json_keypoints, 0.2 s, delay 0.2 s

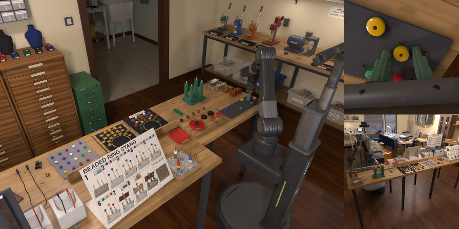R 445 -381 27, 0 0 -100, 40 -92 0, 33. Base. Camera -469 1263 1065, 61 -55 -56, -66 -75 1
{"arm": {"points": [445.0, -381.2, 146.8, 433.9, -356.9, 26.9, 455.2, -405.7, 26.8]}, "base": [0.0, 0.0, 0.000]}

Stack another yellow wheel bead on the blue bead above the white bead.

{"arm": {"points": [444.9, -381.3, 146.1, 436.4, -363.0, 26.1, 452.5, -399.9, 26.0]}}
